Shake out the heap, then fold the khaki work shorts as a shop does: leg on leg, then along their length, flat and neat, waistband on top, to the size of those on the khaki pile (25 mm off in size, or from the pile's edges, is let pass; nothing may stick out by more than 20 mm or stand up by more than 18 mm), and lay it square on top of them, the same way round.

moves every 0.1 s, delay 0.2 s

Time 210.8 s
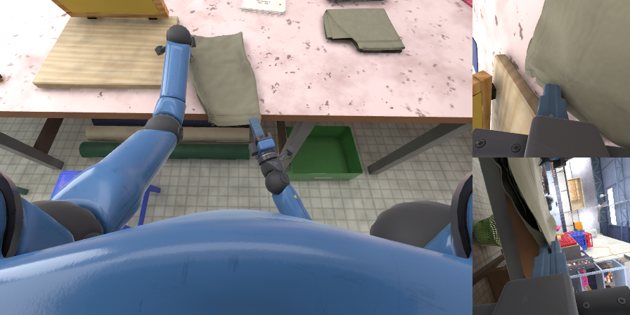C566 R511642350472495596501400495003e562646221 L442641443485566574513575436000e446616321 E500566

hold
L501500497
L501501494
L502502490
L503501487
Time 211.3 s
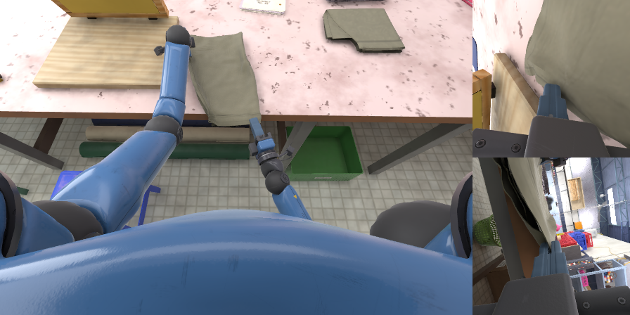C566 R511642350472495596501400495003e562646221 L443641442485566574513575435000e446617319 E500566

L503501483
L503500482
L503500481
L503500481
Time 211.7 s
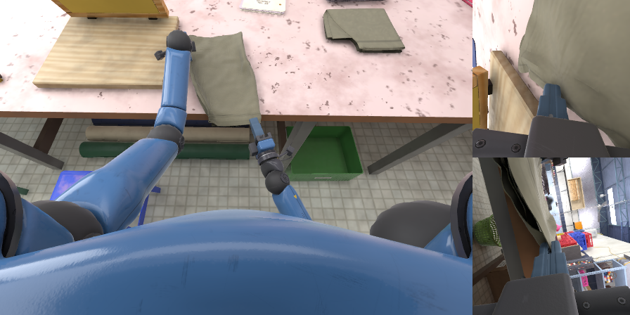C566 R511642350472495596501400495003e562646221 L444642435485566574512575436000e447623314 E500566

L503500481
L504500481
L504500481500499499500
L505500481500498499500
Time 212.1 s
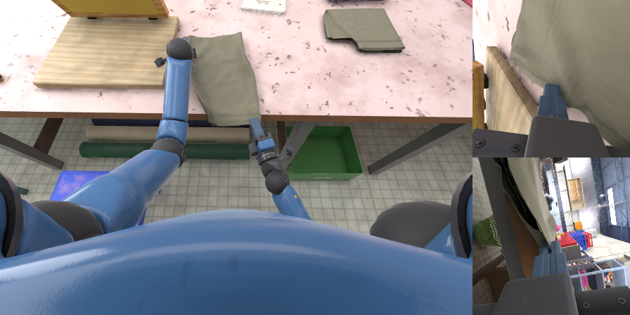C566 R511642350472495596501400495003e562646221 L445642427485566574512576436000e447629307 E500566

L505500481500498500500
L505500481500498500500
L505500481500498500500
L506500482500498500500
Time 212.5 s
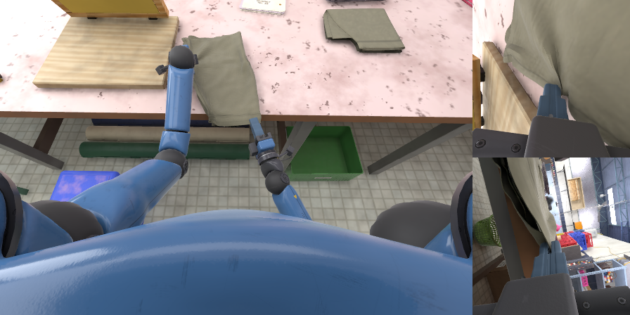C566 R511642350472495596501400495003e562646221 L447642418484565574515576436000e448634301 E500566

L506500482500497500500
L505499482
L505500483499498500500
L505500486499498500500
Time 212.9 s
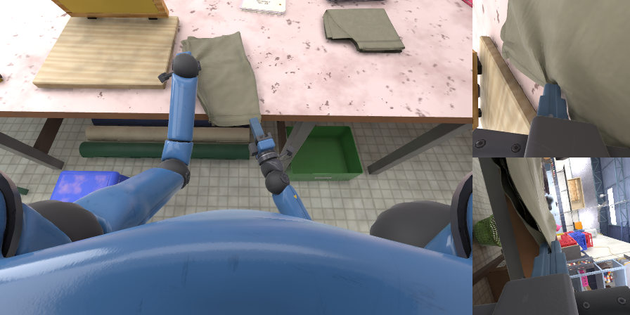C566 R511642350472495596501400495003e562646221 L449642410481565573517576437000e449638295 E500566

L504500490
L503500493500499500500
L501500496
hold
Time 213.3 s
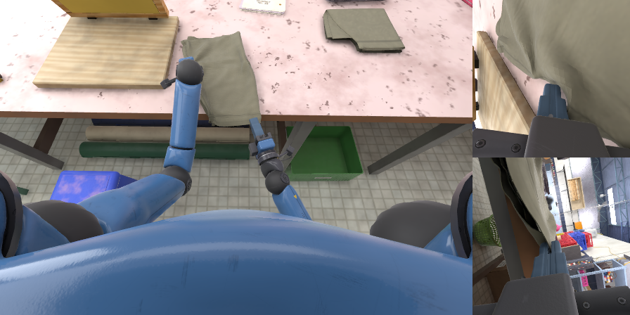C566 R511642350472495596501400495003e562646221 L451642405479566572518575437000e450640292 E500566

hold
hold
L499499504
L498499509
L497500514
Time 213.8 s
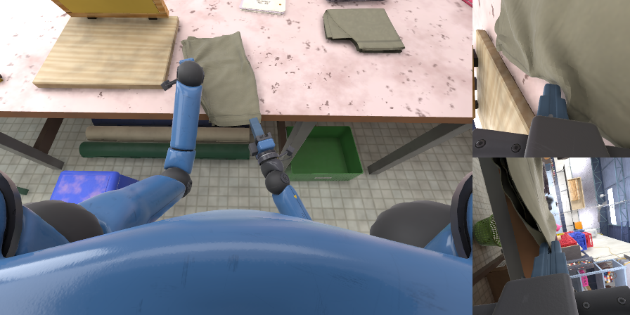C566 R511642350472495596501400495003e562646221 L451642404479566572519575437000e450639292 E500566

L496500518
L495499522
L494498524
L494496526
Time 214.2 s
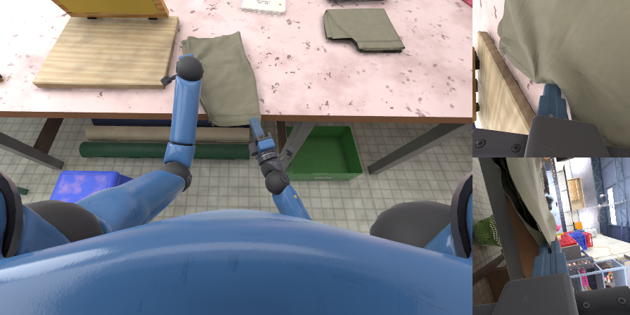C566 R511642350472495596501400495003e562646221 L450642411479566572519575437000e450636298 E500566

L494493525
L496486514
L499479502
L502474494
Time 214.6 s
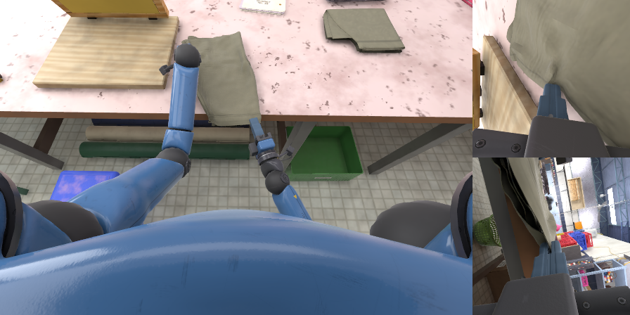C566 R511642350472495596501400495003e562646221 L447640422479566572519575437000e449630306 E500566

L504474490
L505481488500499500500
L505489487
L506494486500499500500
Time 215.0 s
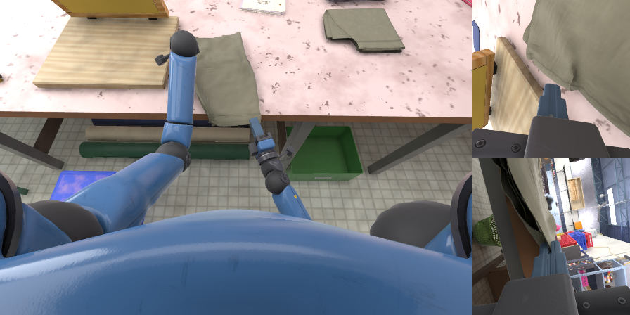C566 R511642350472495596501400495003e562646221 L448629419479566572519575437000e450629307 E500566

L508495485500498500500
L509495483
L510495481500498500500
L512496479500498500500
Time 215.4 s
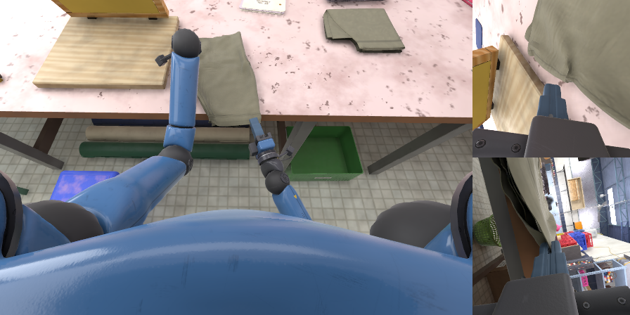C566 R511642350472495596501400495003e562646221 L451626413477566572520575438000e452631304 E500566

L513496478
L515497477500498500500
L516497476
L518498473500498500500
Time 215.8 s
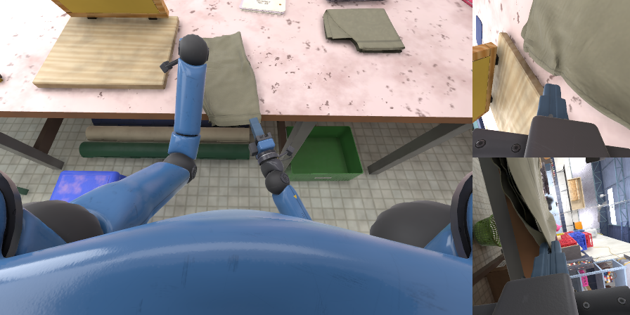C566 R511642350472495596501400495003e562646221 L457624403476566572522576438000e455635299 E500566

L518499472
L517499474499499501500
L515499477499499500500
L512500482500499500500
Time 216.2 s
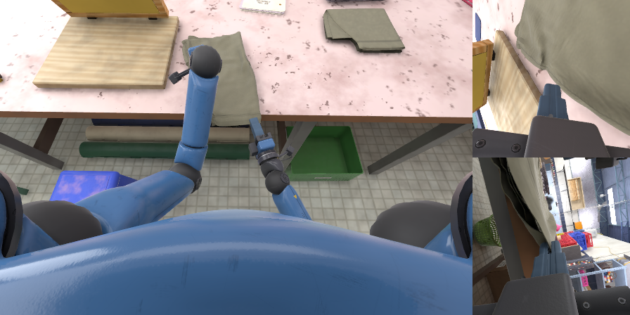C566 R511642350472495596501400495003e562646221 L464624391474565571523576439000e459638292 E500566

L508500487500499500500
L505500493
hold
hold
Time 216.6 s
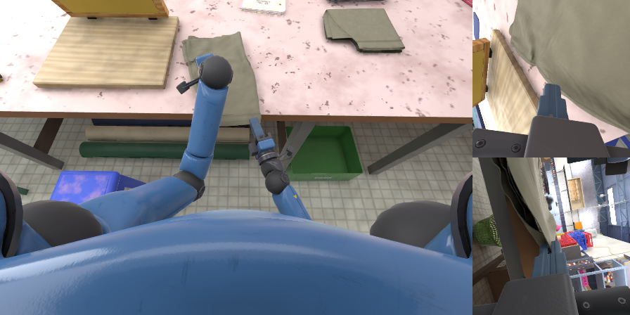C566 R511642350472495596501400495003e562646221 L469624384473566570524575439000e460639289 E500566

hold
L502500496500501500500
L505501491500502500500
L508503486500503500500
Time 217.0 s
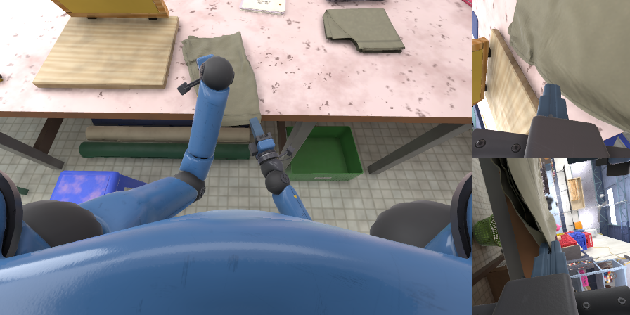C566 R511642350472495596501400495003e562646221 L470624383473566570524575439000e460639289 E500566

L509504483500504500500
L510508481500505500500
L510511481500505500500
L508513483500505500500
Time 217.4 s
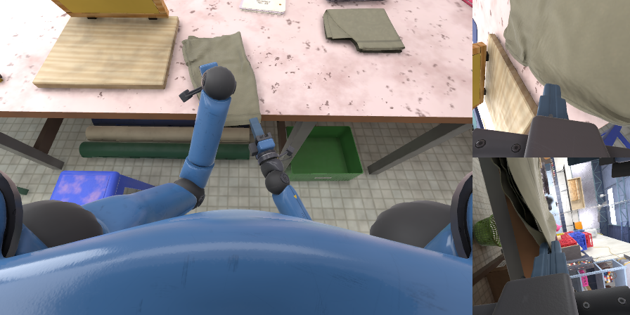C566 R511642350472495596501400495003e562646221 L474626376478566572520575437000e459643282 E500566

L506514486500505500500
L503519489500504500500
L501523491
L500522494
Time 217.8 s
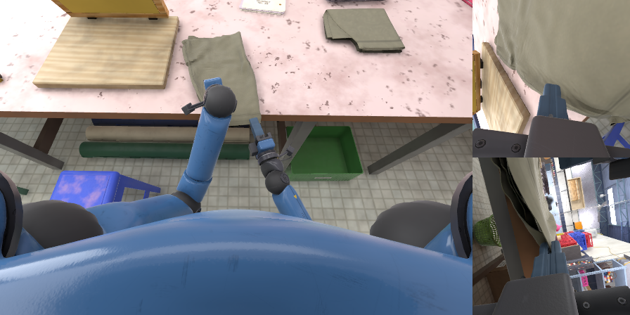C566 R511642350472495596501400495003e562646221 L476633369483566573515576436000e456646274 E500566

L497517497
L487510500
L478505502
L476501506
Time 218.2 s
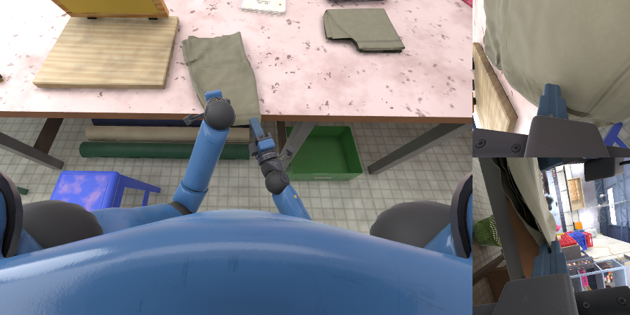C566 R511642350472495596501400495003e562646221 L475640368483566574515575436000e453648269 E500566

L478500510
L484500515
L488501519
L490500522
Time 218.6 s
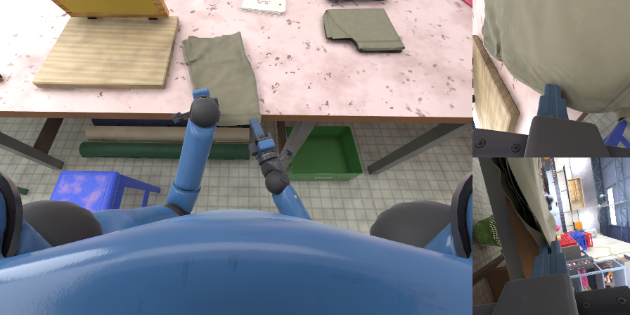C566 R511642350472495596501400495003e562646221 L465641372483566573515575436000e450648269 E500566

L490499524
L490500524
L491500523
L491499522
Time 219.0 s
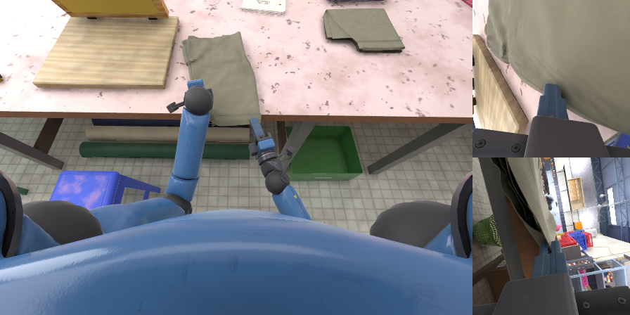C566 R511642350472495596501400495003e562646221 L460641383483566573515575436000e450646276 E500566

L490499522
L490500522
L491500522
L491500522
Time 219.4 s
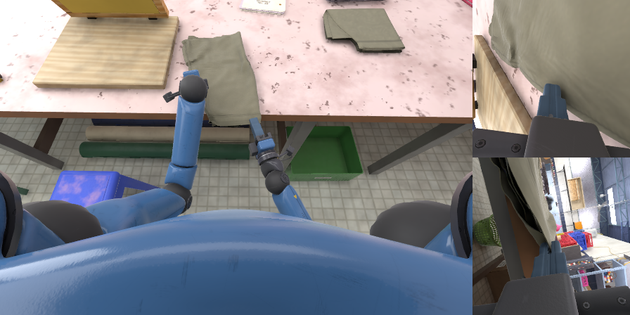C566 R511642350472495596501400495003e562646221 L456641393483566573515575436000e450644283 E500566

L492499520
L495499513
hold
hold
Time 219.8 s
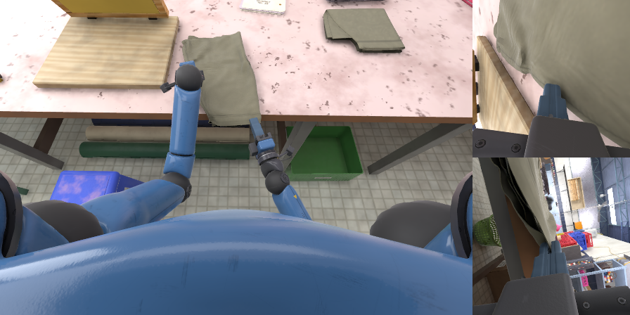C566 R511642350472495596501400495003e562646221 L453641401483566573515575436000e449641289 E500566

hold
hold
L500500503
L498500507
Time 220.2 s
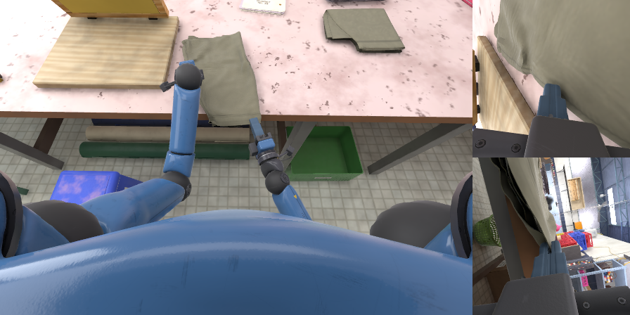C566 R511642350472495596501400495003e562646221 L453641401483566573515575436000e449641289 E500566

L496500511
L495500514
L495500518
L494500520
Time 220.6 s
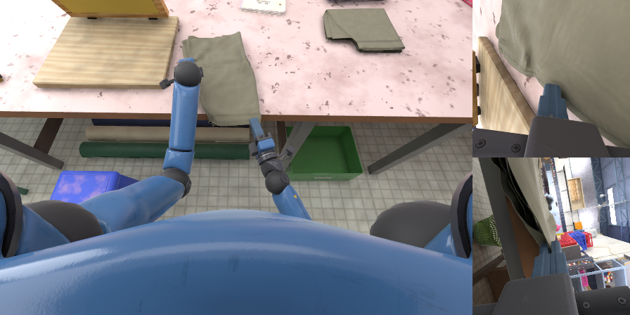C566 R511642350472495596501400495003e562646221 L451641406483566573515575436000e449639293 E500566

L494500521
L494500520
L494499520
L495499521
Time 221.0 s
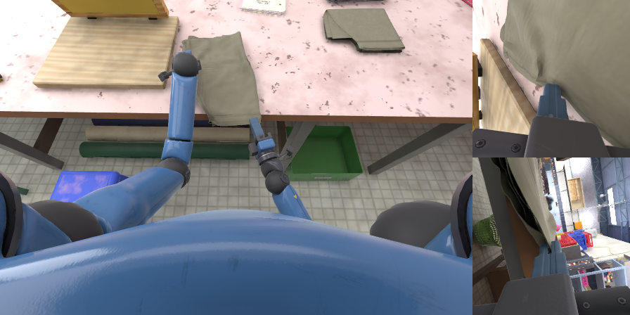C566 R511642350472495596501400495003e562646221 L449642415483566573515575436000e449635299 E500566

L496500521500501500500
L495500521
L495500521500501500500
L495500521500502500500
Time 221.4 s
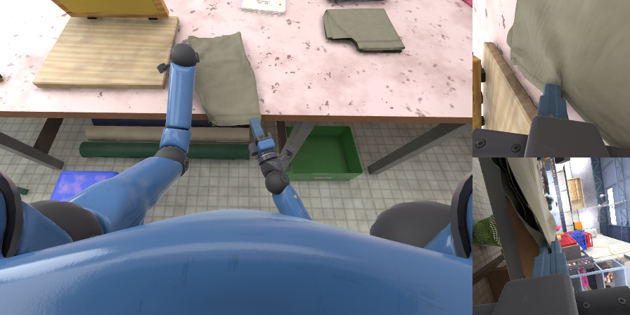C566 R511642350472495596501400495003e562646221 L447642425483566573515575436000e448630307 E500566

L496500521
L496500521501501500500
L496500521
L496500521502501500500
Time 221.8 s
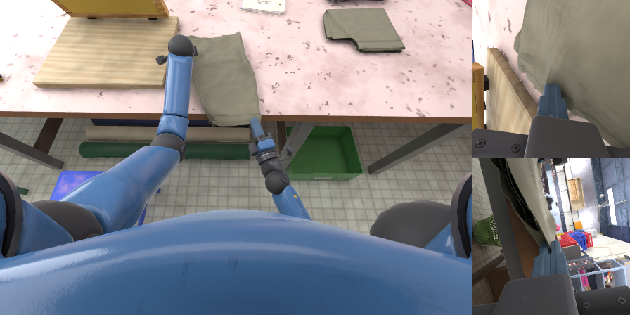C566 R511642350472495596501400495003e562646221 L445642434485566574513576436000e447623314 E500566

L497499521503502501500
L498500521503502501500
L499500522503501500500
L499499522503501500500
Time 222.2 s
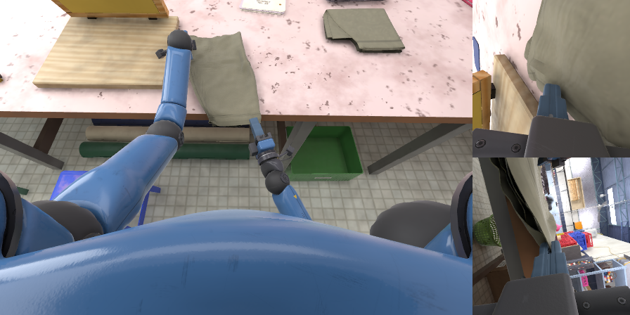C566 R511642350472495596501400495003e562646221 L444642444486563576511578438000e446616320 E500566

L499499520503501501500
L500500516502501501500
L500500512502501500500
L500499509
